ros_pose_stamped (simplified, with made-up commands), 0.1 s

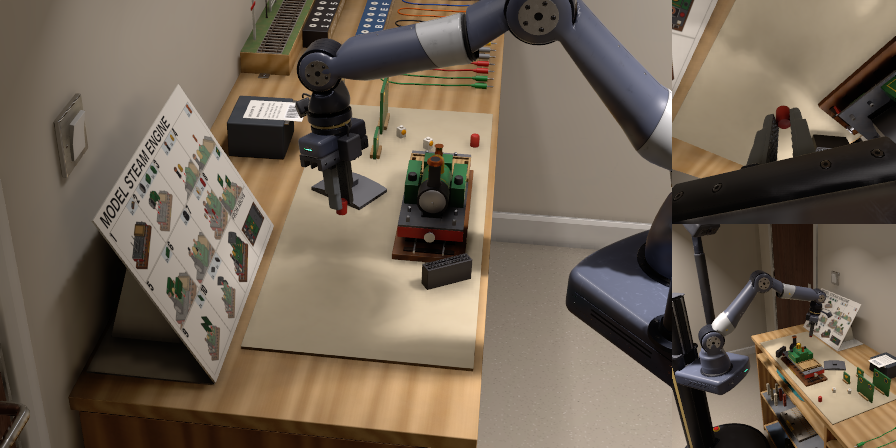R 425 423 971, -17 -4 -98, 28 -96 -1, 17. Base. Camera -872 1251 1904, 71 -45 -54, -53 -85 0
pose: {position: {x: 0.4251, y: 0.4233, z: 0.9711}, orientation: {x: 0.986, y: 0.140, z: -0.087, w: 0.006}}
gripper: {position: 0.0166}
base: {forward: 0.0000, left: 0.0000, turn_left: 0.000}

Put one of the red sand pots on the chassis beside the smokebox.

pose: {position: {x: 0.4186, y: 0.3608, z: 0.9827}, orientation: {x: 0.956, y: 0.280, z: -0.086, w: 0.025}}
gripper: {position: 0.0004}
base: {forward: 0.0000, left: -0.0001, turn_left: 0.000}
